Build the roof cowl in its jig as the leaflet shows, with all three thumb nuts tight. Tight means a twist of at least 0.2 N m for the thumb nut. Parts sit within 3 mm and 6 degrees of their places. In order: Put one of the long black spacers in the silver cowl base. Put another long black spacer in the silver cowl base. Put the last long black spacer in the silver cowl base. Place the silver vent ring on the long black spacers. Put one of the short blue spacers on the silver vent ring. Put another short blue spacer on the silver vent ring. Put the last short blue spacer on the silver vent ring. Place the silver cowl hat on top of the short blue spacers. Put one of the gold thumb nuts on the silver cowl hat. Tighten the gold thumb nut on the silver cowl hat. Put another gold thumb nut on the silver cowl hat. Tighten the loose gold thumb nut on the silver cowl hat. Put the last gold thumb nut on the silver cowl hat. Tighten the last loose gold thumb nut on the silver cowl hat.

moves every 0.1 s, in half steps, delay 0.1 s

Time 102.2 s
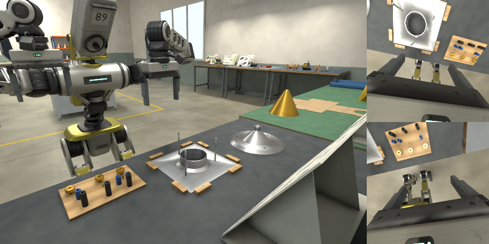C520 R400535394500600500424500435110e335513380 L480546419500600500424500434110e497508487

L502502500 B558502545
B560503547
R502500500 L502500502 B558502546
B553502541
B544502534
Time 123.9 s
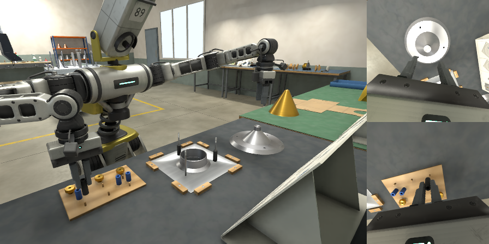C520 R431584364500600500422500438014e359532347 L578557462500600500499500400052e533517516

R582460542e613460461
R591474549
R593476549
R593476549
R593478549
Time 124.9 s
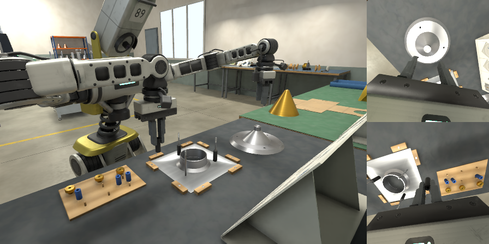C520 R479568388499600500422499438014e420517343 L578557462500600500499500400052e533518516

R587480547
R566496534
R544508521
R521510509
R506504501
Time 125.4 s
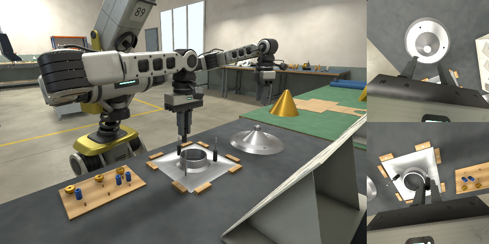C520 R497566398499600500422500438014e439514354 L578557462500600500499500400052e533517516

hold
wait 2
R500500500
R500510500
R500526500
R500534500
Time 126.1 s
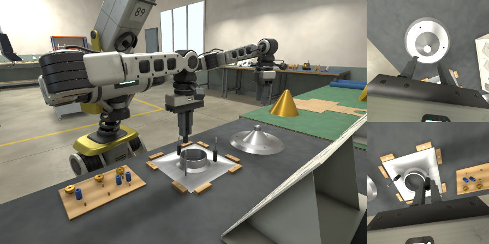C520 R497567398500600500422500438014e440515354 L578557462500600500499500400052e533517516

R500528498
R500526500
R500530500
R500544500
R500564500
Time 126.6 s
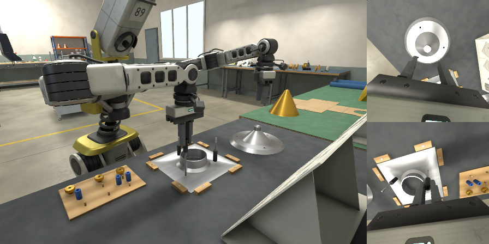C520 R497575398500600500421500438014e440519353 L578557462500600500499500400052e533517516

R500578500
R500580500
R500566500
R500544500
R500524500e500502500
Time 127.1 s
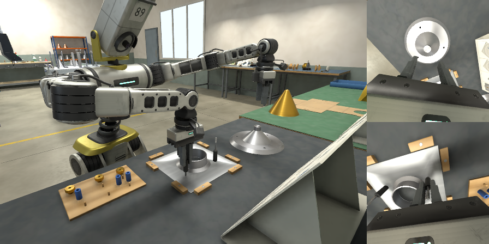C520 R497594398499600500422500438014e442528353 L578557462500600500499500400052e533517516

Re500498500
R500500500
hold
hold
R500500500500500500518
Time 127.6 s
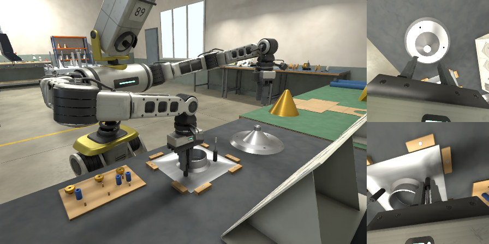C520 R497597398500600500422500438014e442529353 L578557462500600500499500400052e533517516

hold
hold
hold
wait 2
R500478500
R500452500
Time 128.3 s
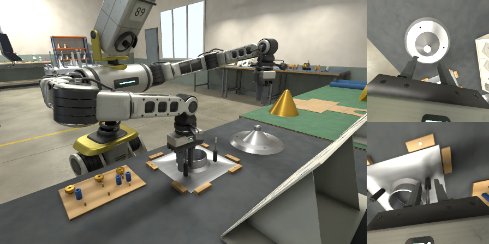C520 R497597398500600500422500438032e442529353 L578557462500600500499500400052e533517516

R500424500
R499408494
R494416467500506500500
R489440438500512500540
R486476414500518500540
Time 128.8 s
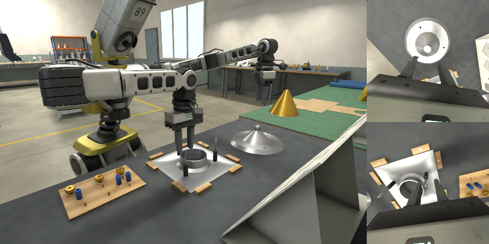C520 R496576393500600500420500440034e438520351 L578557462500600500499500400052e533517516

R484504399500520500531
R482518395500522502500e447508472
R482520395500522502500
R484518397498522500500
R482520395498520500500
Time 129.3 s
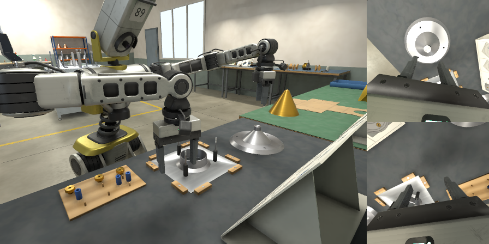C520 R491578363500600500409500459080e421522343 L578557462500600500499500400052e533517516

R482520395500520500500
R482518395500522500500
R482518397498522500500
R482518397498522500500
R482518395498520500500
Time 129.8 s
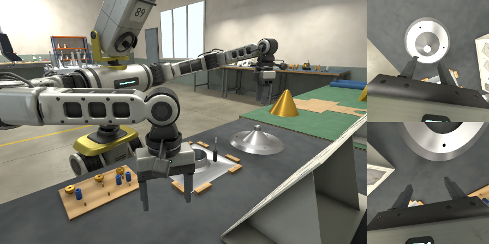C520 R486583338500600500403500476080e414525340 L578557462500600500499500400052e533517516

R484518395500520500500
R484518397500522500500e510508501
R484518397498522500500e518504504
R484524399498520500500
R485528406498518500500
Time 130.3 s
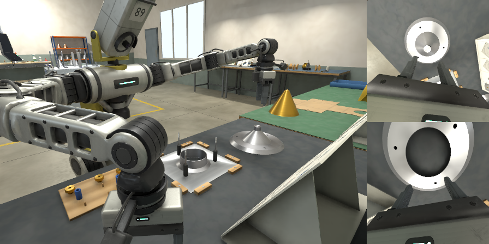C520 R480589306500600500400500498080e417529340 L578557462500600500499500400052e533517516

R492534435498512500500
R498536468498506500500
R501524490
R500508498
hold
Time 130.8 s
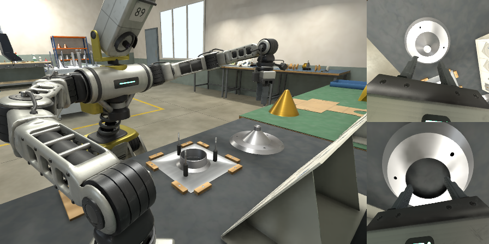C520 R478595297500600500400500504080e422533342 L578557462500600500499500400052e533517516

R500500500500502500500
hold
R502500500
hold
hold
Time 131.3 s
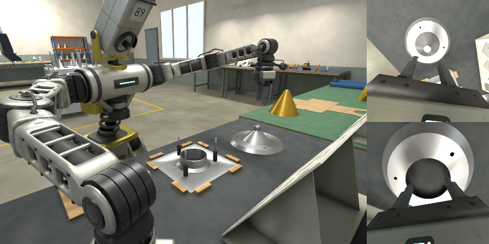C520 R478595297500600500400500505080e423533342 L578557462500600500499500400052e533517516

R500516500
R500530500
R500528500
R500512500500500500530
hold
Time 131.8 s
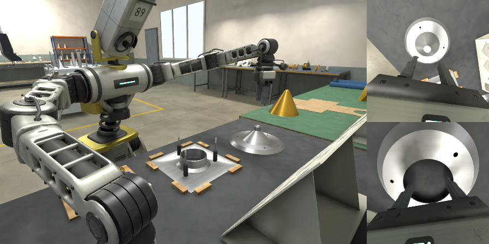C520 R478600297500600500400500505080e423535342 L578557462500600500499500400052e533517516

R500496500
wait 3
R500496500
hold
R500494500
R500480500
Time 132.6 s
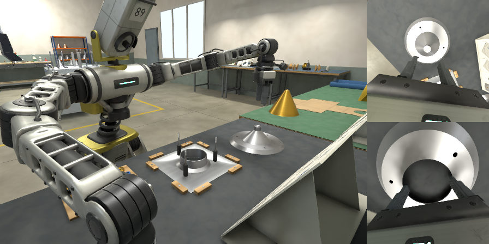C520 R478600297500600500400500505101e423536342 L578557462500600500499500400052e533517516

R500464502
R499440510500498500500
R499426522500496500500
R498434554500494500500
R496452584500490500500
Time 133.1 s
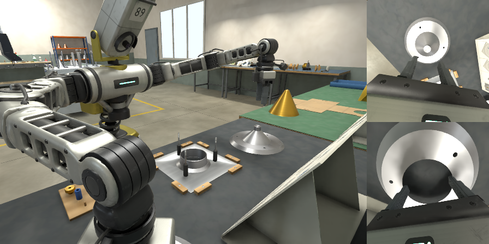C520 R478587301500600500400500503101e420530341 L578557462500600500499500400052e533517516

R496468600500486500500
R497476606500486500500
R497480610502486500500
R497480610502486500500
R497480608502486500500e488484501
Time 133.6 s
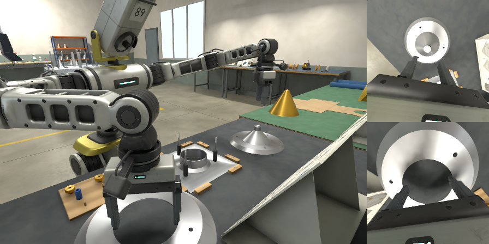C520 R478579331500600499401500489101e406524338 L578557462500600500499500400052e533517516

R497480608502486500500e498484502
R497480608502486500500e506486503
R499482609502486500500e516488504
R505482609502484500500e529484508
R513484608502484500500
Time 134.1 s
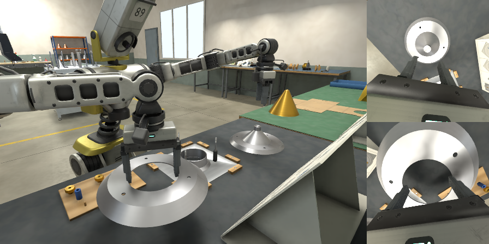C520 R477575357500600499403500478101e407521339 L578557462500600500499500400052e533517516

R524486606502486500500
R532490603500486500500
R542494602500486500500
R549496598502486500500
R551496597502484500500e587488549
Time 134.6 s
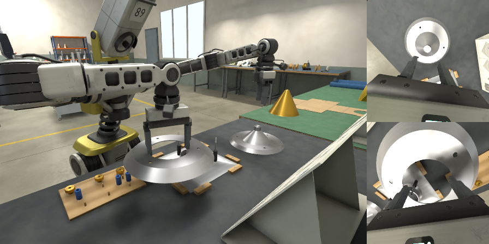C520 R486573385500600499406500465101e424518344 L578557462500600500499500400052e533517516

R551494595500484500500e580482554
R551494595500486498500
R551498593500488498500
R545512582500488500500
R534524567500490500500
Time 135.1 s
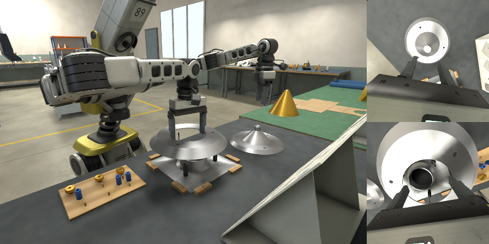C520 R500572411500600500412500453101e446515359 L578557462500600500499500400052e533517516

R520530539
R509528513502498498500
R502516500
hold
R500498500
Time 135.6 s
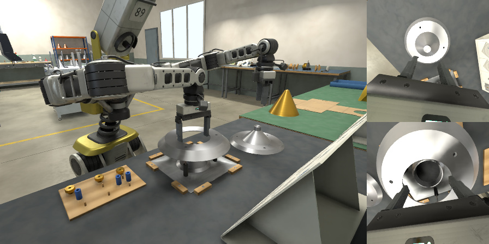C520 R504579418500600500414500449101e454519366 L578557462500600500499500400052e533517516

hold
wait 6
R498506500
R498516500
R498526500
R500534498
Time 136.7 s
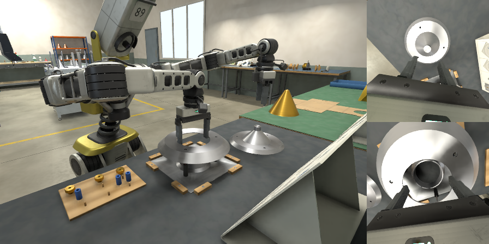C520 R504582418500600500414500450101e454520366 L578557462500600500499500400052e533517516

R500540500
R500544500
R498538500
R500528500
R500514502
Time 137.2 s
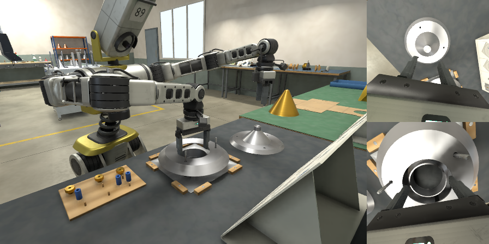C520 R504593417500600500414500449101e455526366 L578557462500600500499500400052e533517516

hold
R500500500
hold
hold
hold
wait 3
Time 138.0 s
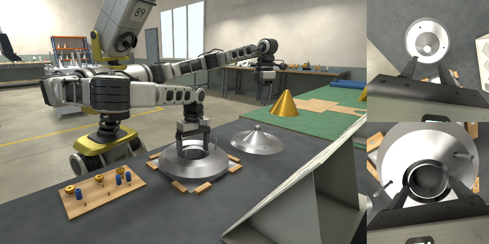C520 R504594417500600500414500449101e455527366 L578557462500600500499500400052e533517516

R500500500500500500490
R500500500500500500490
R500500500500500498494
hold
hold
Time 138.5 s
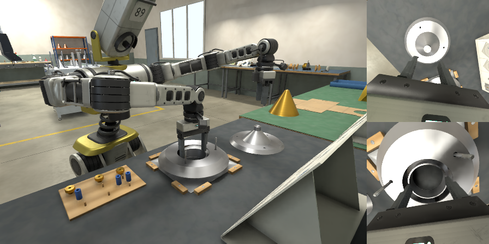C520 R504594417500600500414500449084e455527366 L578557462500600500499500400052e533517516

hold
R500478500
R500452500
R498424498
R493410491
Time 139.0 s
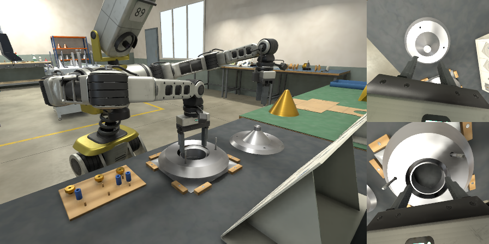C520 R504584417501600500414501449084e454522365 L578557462500600500499500400052e533517516

R474424467500502502500
R453450440500502502460
R441476424500502500460e431480439
R437492418500504500460
R435500416500504502481
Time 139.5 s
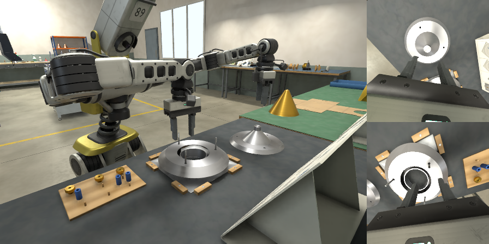C520 R492572402501600500413501451042e438515353 L578557462500600500499500400052e533517516

R435502416
R435500416500502502500
R434500416
R435500416500502500500
R435500416500504500500
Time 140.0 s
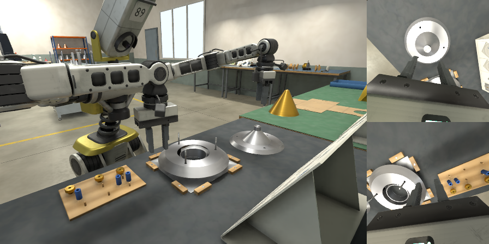C520 R475572381501600500412501453032e418518342 L578557462500600500499500400052e533517516

R435500416e399510484
R435500418498502502500
R435500418498502502500
R435500416500504502500
R435500416
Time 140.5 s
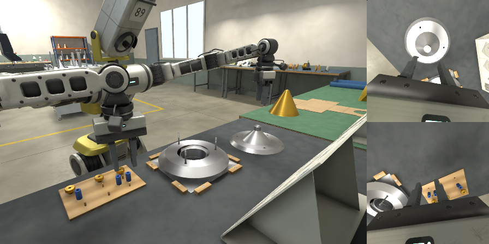C520 R455572357500600500410500455032e386524339 L578557462500600500499500400052e533517516

R435500416
R435500416498502500500
R439500420498504500500
R451500438
R467500458500502502500
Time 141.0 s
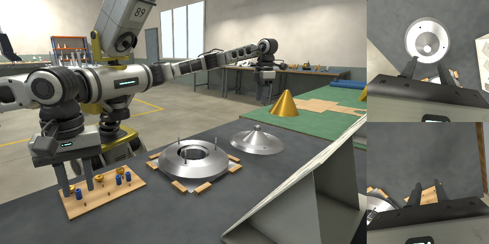C520 R440572337501600500410501457032e370528343 L578557462500600500499500400052e533517516

R484500478
R495500491
hold
hold
B499500499
B499500494
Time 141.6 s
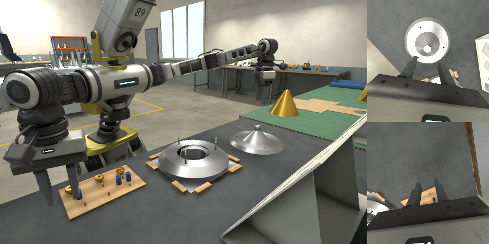C520 R437572333500600500409500458032e366529344 L578557462500600500499500400052e533517516

B500500484
B500500473
L500500496 B499500462
R498500500 B499500452
L498500498500502500500 B499500443
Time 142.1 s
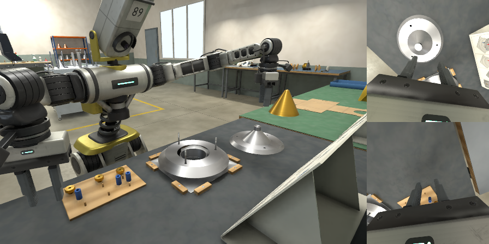C520 R426572332500600500406500465032e357529348 L577557450500600500492500400052e536517507

R498502500 B498500436
B498500430
B498500425
L500500498 B499500422
B499500422
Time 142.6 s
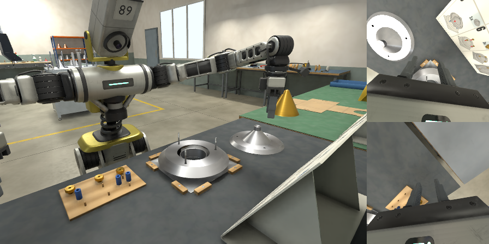C520 R392572335500600500401500489032e330529368 L568557412500600500466500406052e543517478

B498500423
B498500425
B498501429
B499501435
B499500443
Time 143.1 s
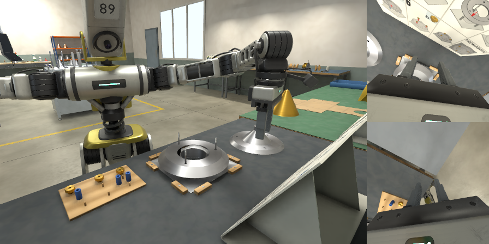C520 R356572348500600500402500518032e305529398 L546557372500600500441500419052e540517442

L502500502 B499500451
B499500461
R502498500 B499500471
L502500500 B500500483
R502500498 L502500502 B499500493
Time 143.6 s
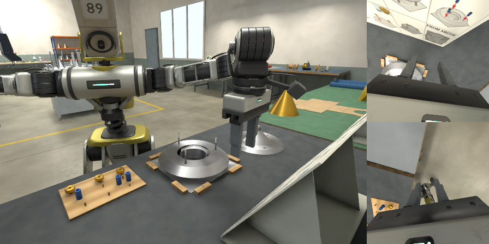C520 R337572361500600500406500534032e295529419 L528557352500600500428500431052e535517422

B492500501
B481500505
B468500508
B456499510
B447499512
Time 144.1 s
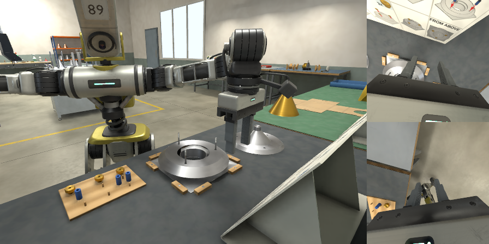C520 R336572368500600500406500534032e294529426 L527557359500600500428500430052e534517430

B441499513
B438499514
B437499515
B439499515
B444500513
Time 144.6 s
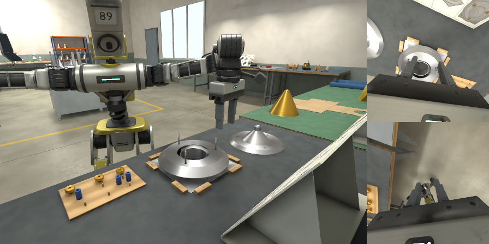C520 R335572396500600500404500529032e291529451 L526557397500600500432500427052e530517467

B451500511
B460500509
B472499507
B485500504
B497500504
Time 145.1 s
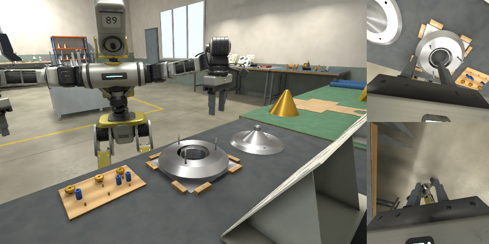C520 R334572417500600500403500526032e287529470 L525557426500600499435500424052e526517496

B505500511
B510500525
R502500498 L502500500500498500500 B515501539
L504500502 B519501551
B522501561
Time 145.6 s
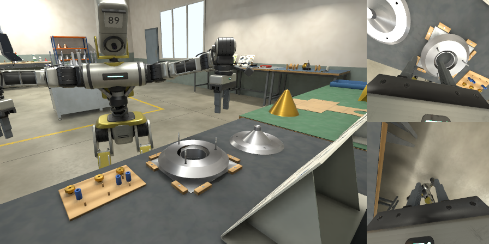C520 R343572409500600500402500519032e293529459 L533557432500600500441500419052e528517502

B525501568
R502500500 L502500502 B527502572
B528502573
B527502572
B525502568
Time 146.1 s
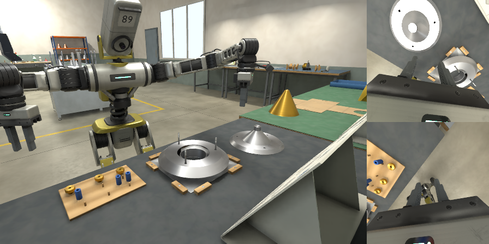C520 R381572385500600500400500493032e320529420 L559557455500600500463500407052e537517522

B523502561
B520501552
L498500498 B515500541
R498500500 B510500527
R496498500 L498498498 B505500513
